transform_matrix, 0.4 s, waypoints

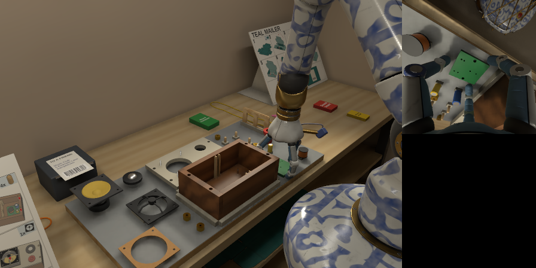R 406 -169 34, 0 1 -100, 0 100 1, 78, tips 0 -47 146, 40 23 146, -40 23 146. Base. Camera -30 545 584, 64 -60 -49, -68 -73 0
matrix: -1.000 -0.001 0.000 0.406 -0.001 1.000 0.005 -0.169 0.000 0.005 -1.000 0.034; gripper: 0.078; thumb: 0.000 -0.047 0.146; index: 0.040 0.023 0.146; middle: -0.040 0.023 0.146
base: 0.000 0.000 0.000

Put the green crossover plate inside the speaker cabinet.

matrix: -1.000 0.000 0.000 0.406 0.000 1.000 0.000 -0.169 0.000 0.000 -1.000 0.034; gripper: 0.066; thumb: 0.000 -0.039 0.147; index: 0.033 0.019 0.146; middle: -0.034 0.020 0.146
